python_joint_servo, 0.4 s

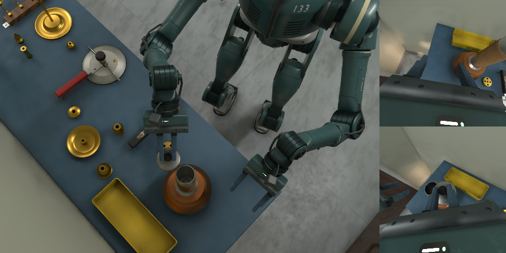R joints 69 15 -29 85 -139 89 10, 648 -101 1106, 67 33 -66, 45 -89 0, 21. L joints 53 22 -33 94 -147 80 19, 641 132 986, 71 -24 -66, -31 -95 0, 72. Torso joints 348. Base. Camera 839 60 2047, -29 -14 -95, -43 91 -1
right.servo_j([1.205, 0.261, -0.514, 1.482, -2.419, 1.562, 0.173])
right.gripper.move(0.021)
left.servo_j([0.921, 0.381, -0.580, 1.641, -2.565, 1.392, 0.324])
left.gripper.move(0.072)
torso.move(0.348)
base.move(0.000, 0.000, 0.000)

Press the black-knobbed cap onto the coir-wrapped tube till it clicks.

right.servo_j([1.225, 0.166, -0.588, 1.399, -2.483, 1.500, 0.223])
right.gripper.move(0.000)
